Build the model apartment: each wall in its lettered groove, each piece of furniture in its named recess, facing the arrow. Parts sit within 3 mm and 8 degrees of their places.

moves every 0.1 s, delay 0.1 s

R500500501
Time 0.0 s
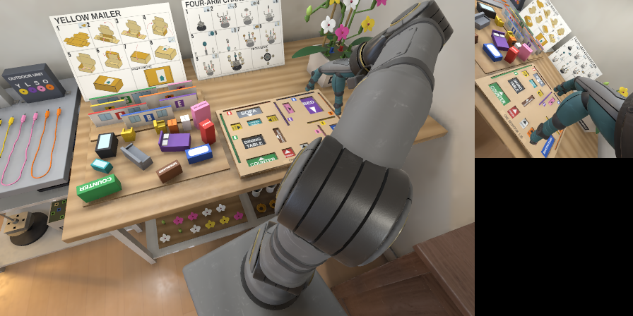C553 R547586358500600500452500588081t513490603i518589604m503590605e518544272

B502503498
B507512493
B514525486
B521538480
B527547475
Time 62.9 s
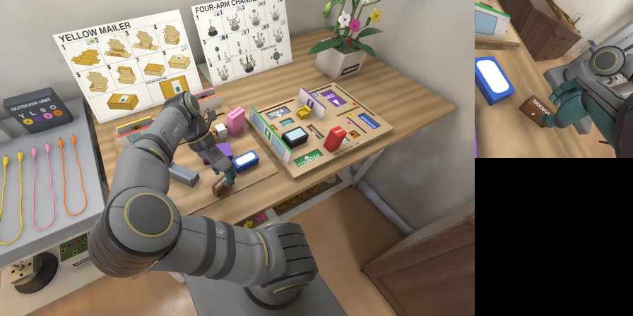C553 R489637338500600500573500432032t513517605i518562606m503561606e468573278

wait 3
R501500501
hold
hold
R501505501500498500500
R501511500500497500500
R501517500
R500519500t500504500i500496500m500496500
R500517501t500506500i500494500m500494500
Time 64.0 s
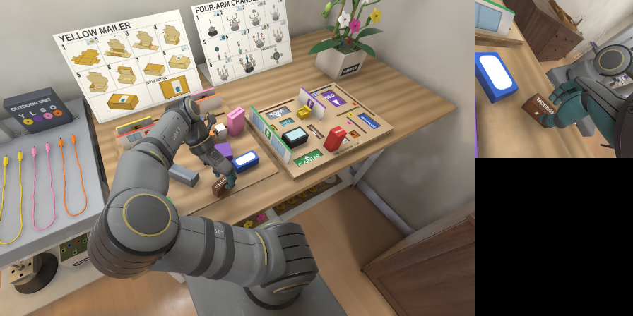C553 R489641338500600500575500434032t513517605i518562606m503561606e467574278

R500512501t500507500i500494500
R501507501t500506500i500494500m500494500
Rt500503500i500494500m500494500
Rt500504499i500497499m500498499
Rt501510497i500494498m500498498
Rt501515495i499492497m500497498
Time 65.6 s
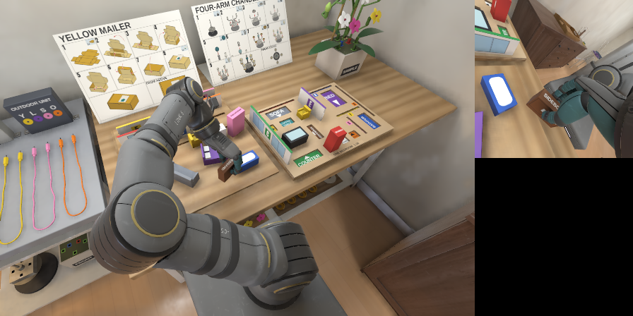C553 R494629341500600499580499441018t513524604i517554605m503555605e470570278

R545481533498479498500
R549488535498478498500
R550494535499478497500
R551498536499477498500
R550499536499477497500
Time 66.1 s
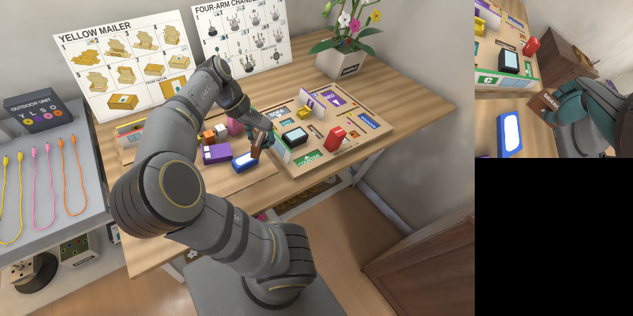C553 R515620357504600497596496471018t513524604i517554605m503555605e476564286

R551500536499477497500
R550500537499477497500
R550501537500477498500
R550502537500477498500
R550503536500477497500
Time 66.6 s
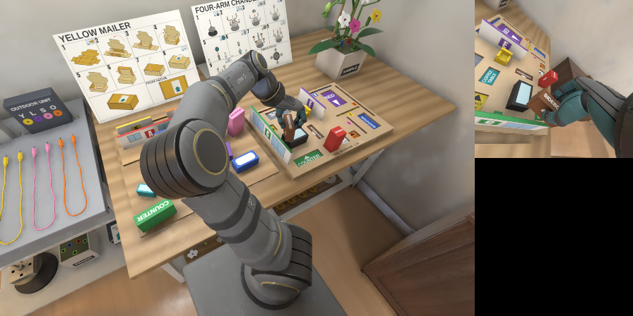C553 R535620371508600496600492503018t513524604i517554605m503555605e483561296

R550506535500477497500
R549511535501477497500
R546518533501479498500
R540526529501483498500
R531533523501487499500
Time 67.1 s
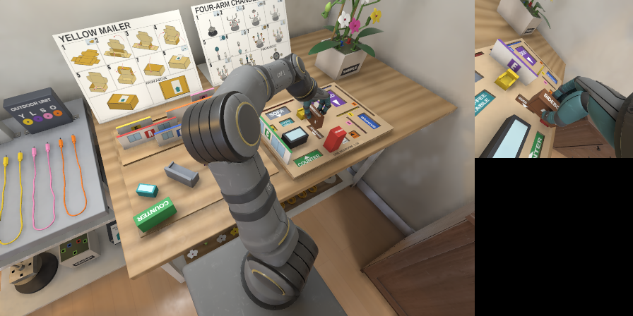C553 R559625388513599499591488539018t513524604i517554605m503555605e494559308

R522539516501491499500
R513537510
R505531505501498500500
R501520502
hold
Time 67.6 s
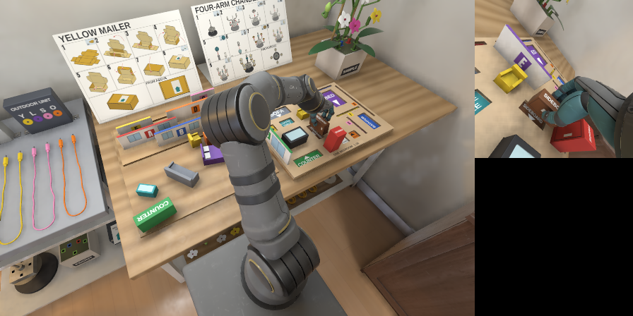C553 R567639393514599501587487548018t513524604i517554605m503555605e498564318

hold
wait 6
R499500500500499500500
R498501500501499500500
R497503500
R498504500501499500500
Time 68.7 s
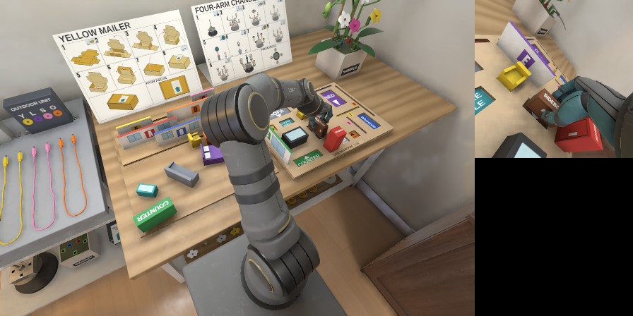C553 R567641393514599502586487549018t513524604i517554605m503555605e498565319

R498504500
R498503501
R499503501499500501500
R501503501499500504500
R503504500499500508500
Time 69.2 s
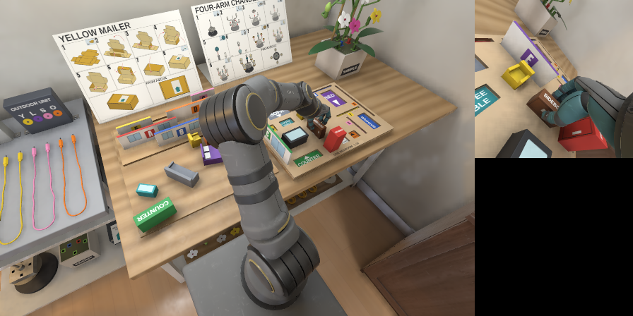C553 R566643394514599503586487549018t513524604i517554605m503555605e497565319

R504505500499500511500
R505504500500500510500
R503502501500500506500
R501501500500500503500
hold
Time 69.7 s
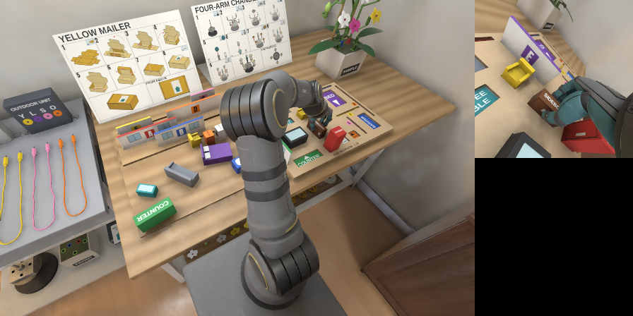C553 R567644394502600502587497549018t513524604i517554605m503555605e506562320

Rt500514497i500490497
hold
Rt500508498i500494498m500497499
R500500500t500501499i500499500m500499500
Rt500499499i500501500m500501500
Rt500499500i500502500m500502500
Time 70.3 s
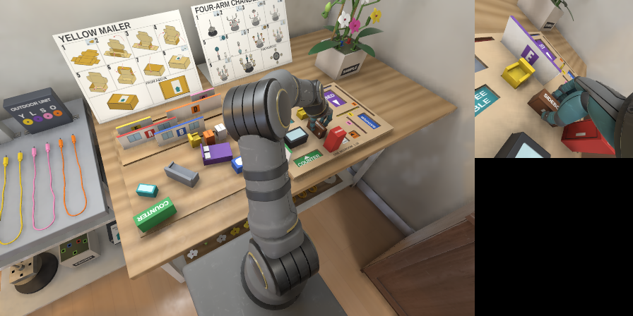C553 R567644394501600502587499550019t512523605i517555605m503555605e506562320

Rt500499500i500502500m500502500
Rt500498500i500503500m500503500
Rt500496500i500505500m500504500
R500499501i500504500
hold
R500494500
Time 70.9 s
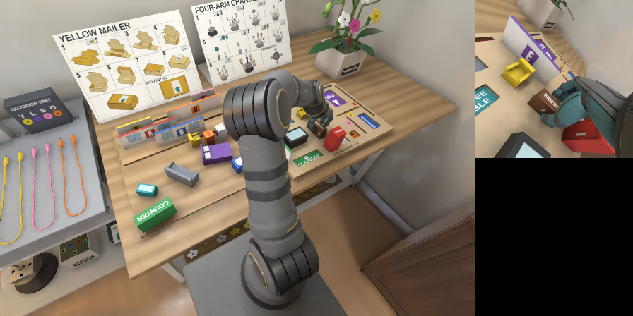C553 R567644394501600501587499549029t512519604i518561606m503560605e506562319

R500485500
R498470500500499500500
R493456500500497500500
R485450500500495500500t500506500i500494500m501495500
R476453500500493500500
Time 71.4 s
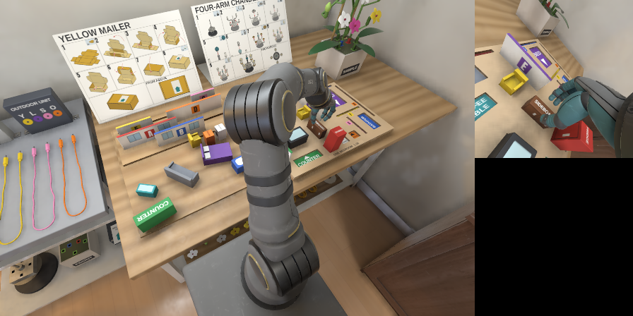C553 R565633394501600502586499551030t512518604i518561606m503561605e507559315

R464465500499490500500i500494500m500495500
R453479500500487500500t501503499i500497499m500498499
R444491499499484500500t501507498i500494498m500497499
R440497499500482500500t500499500i500499500m500499500
R437500499499480500500t500503500i500497500m500498500
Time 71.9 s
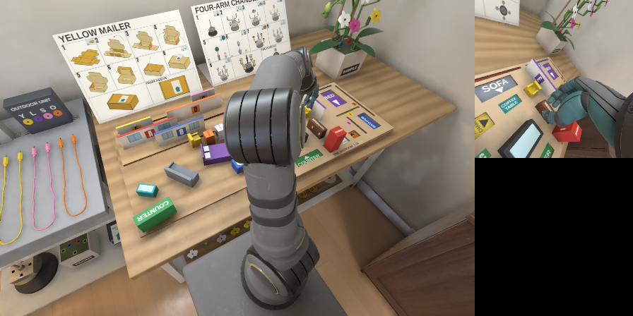C553 R547621393501600502575499566014t513527603i517552604m504554605e507552302

R436500500500480500500t500506499i500495499m500497499
R435500500499479500500t500499501i500502500m500501500
R436500499500480501500
R436500499499480501500m500502501
R436500499500480501500
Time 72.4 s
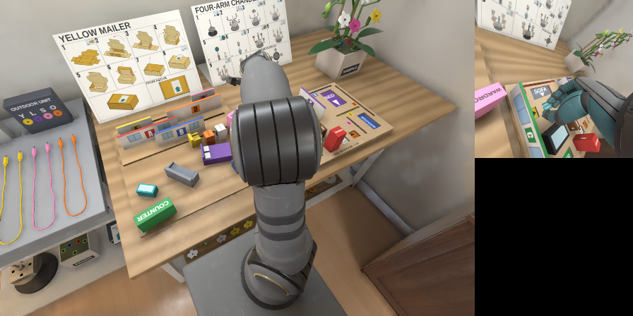C553 R521621393501600501553499585014t513527604i518553605m504554605e509550294

R436500500499479500500
R436500499500479500500
R436500499500480500500
R435500499500480501500
R435500500499480501500
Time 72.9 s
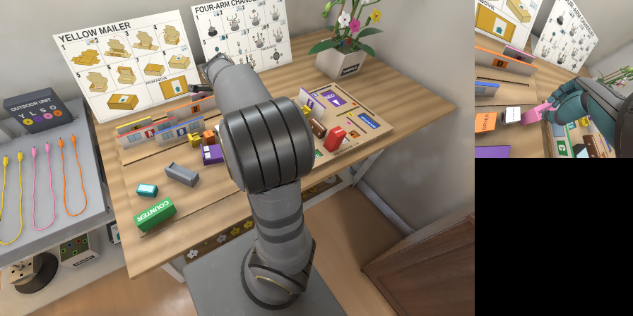C553 R489621392500600501522499598017t513525605i518554605m504555605e506550293

R436500500499479501500
R436500500500479500500
R436499499500479500500
R436500499500480500500
R436500499500480501500
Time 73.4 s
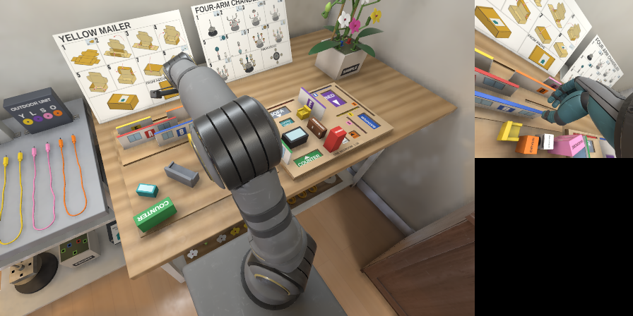C553 R463621392500600501493499600017t513525605i518554605m504555605e498553296

R437501500500480501500
R437501500500480501500
R437503499500482500500
R437506499500485500500
R441511499500488501500
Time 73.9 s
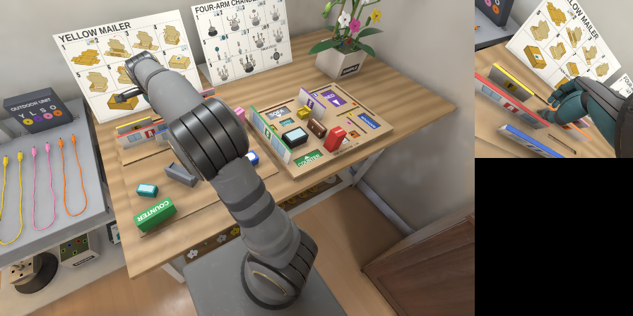C553 R432622391501600500461500592017t513525605i518554605m504555605e489559303

R447518500500492501500
R461521500500495501500
R476522500
R490516500
hold
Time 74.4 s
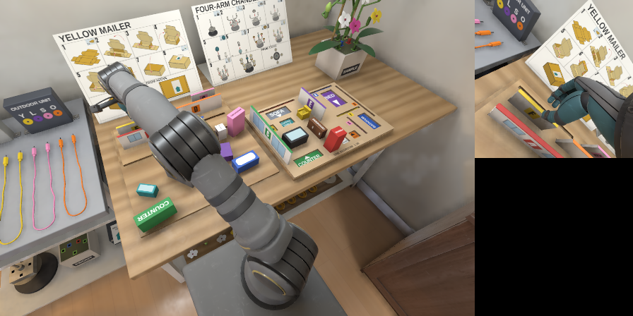C553 R413630390500600500452500588017t513525605i518554605m504555605e479571310

hold
hold
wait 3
R502499501
hold
hold
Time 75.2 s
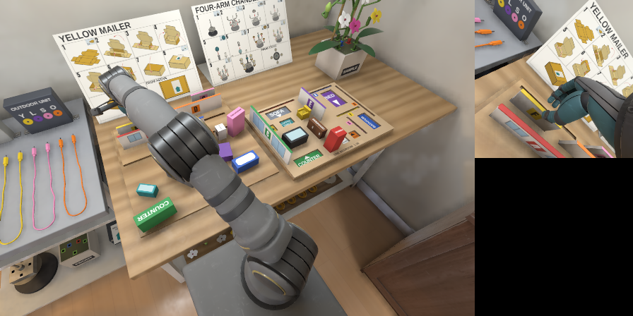C553 R413631390500600500452500588017t513525605i518554605m504555605e478572310

hold
R500508500
R499517500t500504500i500498500m500497500
R499521500t500506500i500496500m500495500
R500518500t500506500i500496500m500495500
R501510500t500506500i500496500m500495500
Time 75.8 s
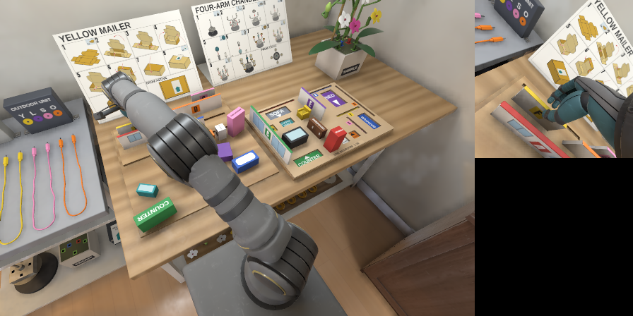C553 R412635390500600500452500588015t513526605i518554605m504553605e478573310

Rt500505500i500496500m500495500
Rt500501500i500496500m500499500
Ri500495500
Rt500507498i500498499m500498499
Rt500508498m500497499
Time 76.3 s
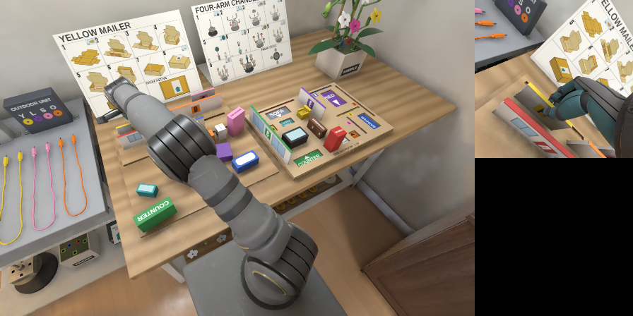C553 R412638390500600500452500588006t513530605i518548606m504549606e477573311

Rt500509498
R501499500t500507498i500498499
R501493500i500497499m500496499
R500484500
R500468501
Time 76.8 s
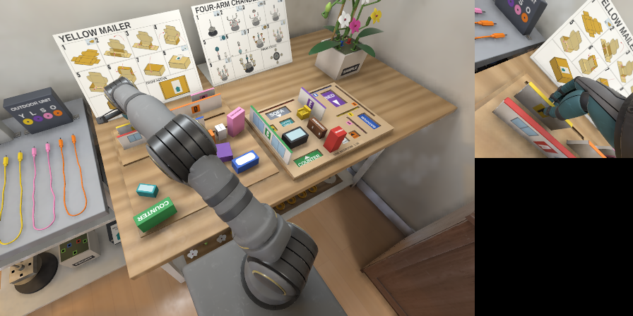C553 R413638390500600500452500588004t513532605i518549605m503549606e477573311

R501454501
R501446501
R501446500
R501456500
R501469500
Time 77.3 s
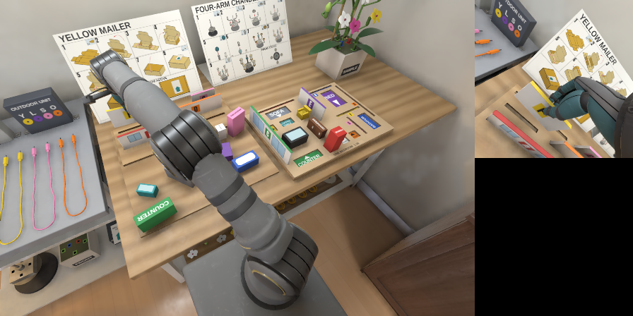C553 R412619390500600500452500588004t513532605i518549605m503548606e480570310

R501483500
hold
hold
hold
B500499500
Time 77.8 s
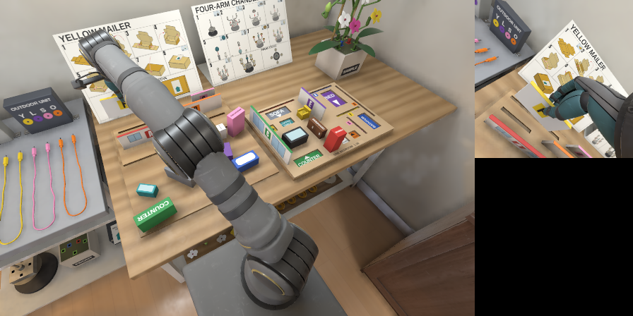C553 R413611390500600500452500588004t513532605i518549605m503548606e480570311

B500491500
B500476500
B499460500
B499448500
B499444500
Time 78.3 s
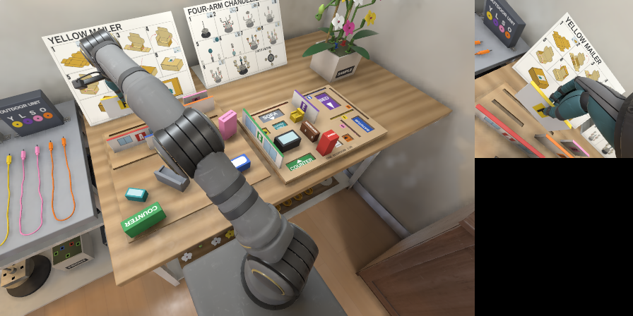C553 R417609390500600500453500588004t513532605i518549605m503548606e481568308

B500446500
B500456500
B500470500
hold
hold
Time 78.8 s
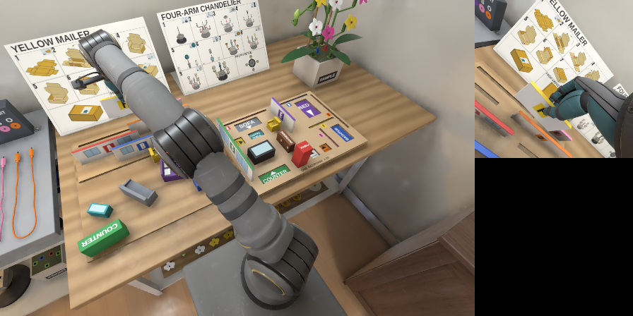C553 R413611388500600500453500588004t513532605i518549605m503548606e480570307

hold
hold
hold
hold
hold
R511500501
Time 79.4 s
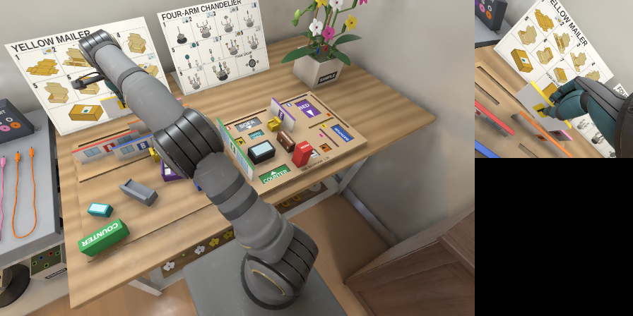C553 R410605386500600500452500588004t513532605i518549605m503548606e478564306

R523500502
R541499504
R553499505
R562499506500500499500
R565500505
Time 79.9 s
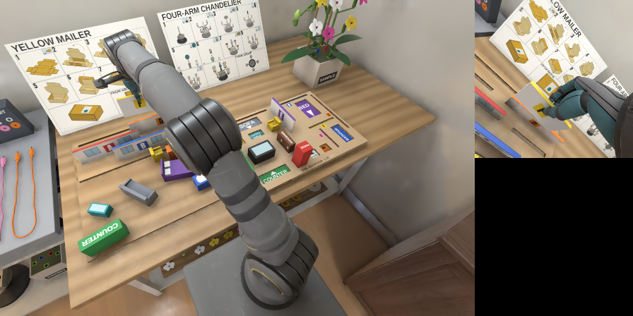C553 R424605387500600500452500588004t513532605i518549605m503548606e485556303

R565500505500499499500
R565500505501499499500
R565500506501499498500
R564500506t501506498m500496498
R564500506500499498500
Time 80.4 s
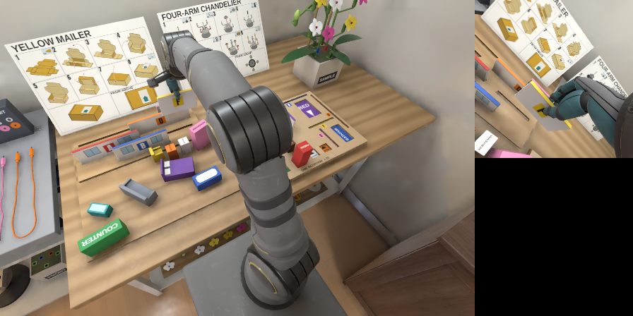C553 R453605389501600502451499587004t513532605i518549605m503548606e499547297

R564500506
R564500506500499498500
R564500506
R564500505501499498500
R564500505
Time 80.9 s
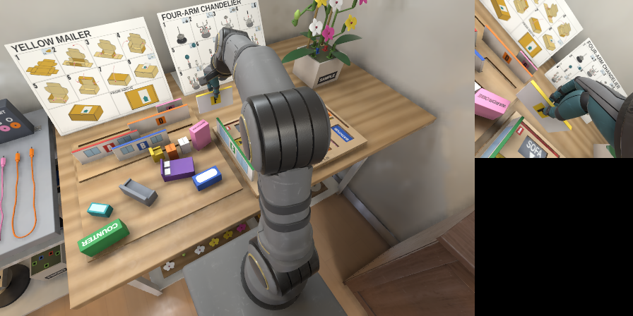C553 R482605392503600502450500587004t514532605i518549605m503548606e509544294

R564500505
R564500506500499499500
R564500506501499498500
R564501506
R564501506501500498500
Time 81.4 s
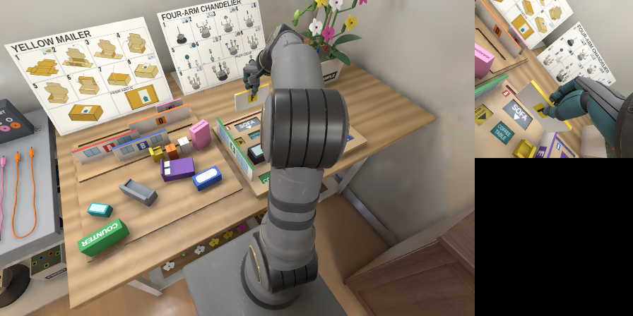C553 R510605394505600504449499586004t514532605i518549605m503548606e514544295

R564500506
R564501506500499498500
R563501505501499498500
R563502506t499506498
R563504505
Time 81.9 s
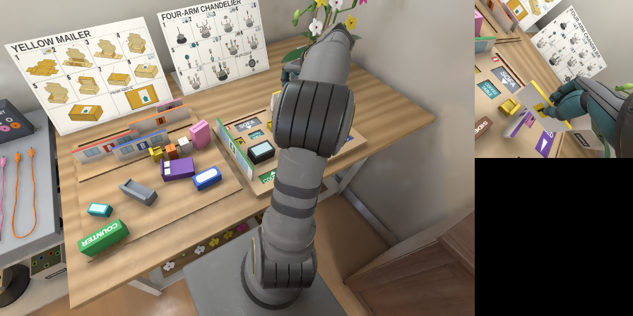C553 R539606397508600505448500586004t514532605i518549605m503548606e519547302

R562509506501499499500
R559515505
R552522505
R544529504500500499500
R531535503e515518517
